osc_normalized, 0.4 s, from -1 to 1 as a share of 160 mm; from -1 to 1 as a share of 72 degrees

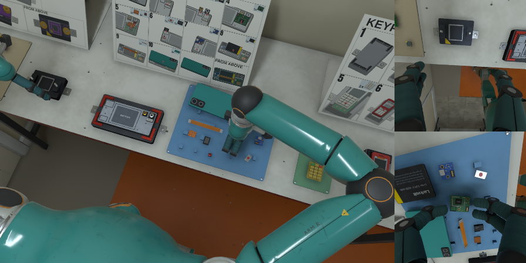R 454 -187 877, 0 -1 -100, -99 16 0, 40, tips 0 -30 130, 12 28 130, -12 28 131. L 380 393 990, 1 -1 -100, 0 -100 1, 126, tips 0 75 145, 12 -74 147, -12 -74 147. Base. Camera 134 -175 1794, 31 10 -94, 29 -96 -1

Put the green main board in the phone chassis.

[0.009, 0.025, -0.007, 0.000, 0.002, -0.088, 0.36, 0.000, 0.000, 0.000, 0.000, 0.000, 0.000, 0.000, 0.000, 0.000, 0.000, 0.000, 0.000, 0.000, 0.000, 0.000, -1.00, 0.000, 0.000, 0.000, 0.000, 0.000, 0.000, 0.000, 0.000, 0.000, 0.000, 0.000, 0.000]
